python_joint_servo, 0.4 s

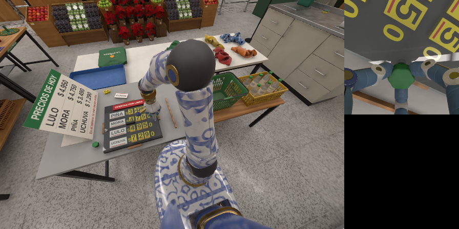R joints -12 17 7 122 -4 41 24, 415 119 57, 0 -1 -100, 100 -3 0, 24, tips 0 -20 145, 18 9 145, -18 10 145. Torso joints 508. Base. Camera 7 130 669, 52 -17 -84, -30 -95 0
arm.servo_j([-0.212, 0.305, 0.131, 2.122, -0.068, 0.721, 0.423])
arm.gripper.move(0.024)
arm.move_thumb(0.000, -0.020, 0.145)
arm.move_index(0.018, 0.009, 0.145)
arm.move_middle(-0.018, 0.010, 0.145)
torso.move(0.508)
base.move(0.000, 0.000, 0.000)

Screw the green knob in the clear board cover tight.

arm.servo_j([-0.359, 0.304, -0.036, 2.118, 0.009, 0.725, 1.203])
arm.gripper.move(0.009)
arm.move_thumb(0.000, -0.007, 0.139)
arm.move_index(-0.002, 0.002, 0.134)
arm.move_middle(-0.001, -0.001, 0.135)
